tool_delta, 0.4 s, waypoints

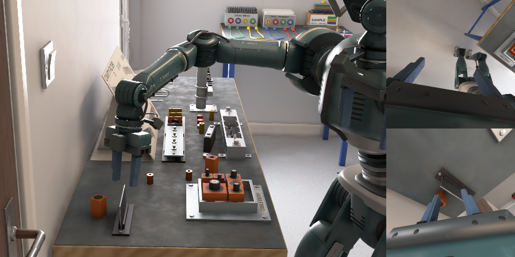R -147 600 1293, -7 99 -13, 80 -3 -60, 47. L 317 350 983, 0 100 0, -36 0 93, 110. Base. Camera 696, 1 34 94, 100 -3 0

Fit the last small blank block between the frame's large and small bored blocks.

R454457512498494470500 L500500500
